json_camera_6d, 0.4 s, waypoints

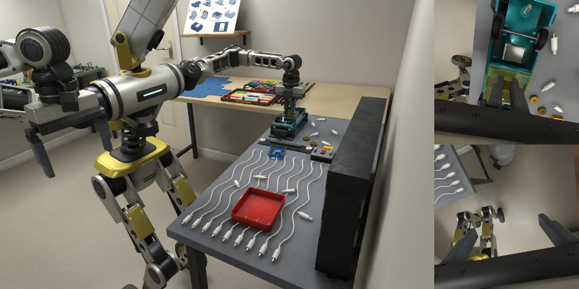R -272 25 553, 7 89 45, -63 39 -68, 110. L 308 -134 1189, 7 89 45, 85 18 -49, 13. Base. Camera 510, -7 -89 -45
{"right": {"position": [-0.272, 0.025, 0.553], "rotation": [0.774, 0.238, -0.586, -0.629, 0.385, -0.675], "gripper": 0.110}, "left": {"position": [0.308, -0.134, 1.189], "rotation": [0.515, -0.416, 0.749, 0.854, 0.179, -0.488], "gripper": 0.013}, "base": [0.000, 0.000, 0.000]}

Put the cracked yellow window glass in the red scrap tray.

{"right": {"position": [-0.272, 0.025, 0.553], "rotation": [0.774, 0.238, -0.586, -0.629, 0.385, -0.675], "gripper": 0.110}, "left": {"position": [0.293, -0.148, 1.140], "rotation": [0.515, -0.416, 0.750, 0.855, 0.180, -0.487], "gripper": 0.009}, "base": [0.000, 0.000, 0.000]}
